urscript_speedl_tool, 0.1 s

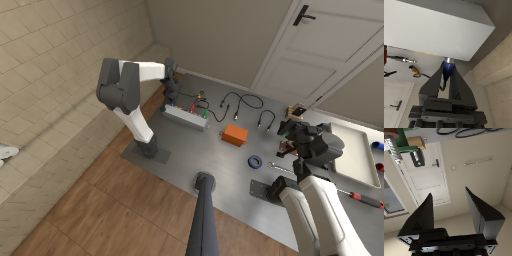R 446 485 311, 26 10 96, -97 4 25, 75. L -112 581 537, 17 93 33, -90 1 43, 18. Camera 630, 0 85 52, 100 0 0

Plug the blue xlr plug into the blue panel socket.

speedl(in_tool([0.000, 0.000, 0.000, 0.00, 0.00, 0.00]), a=5) # right
rq_move(0) # right
speedl(in_tool([0.000, 0.000, 0.000, 0.04, -0.01, -0.03]), a=5) # left
rq_move(227) # left
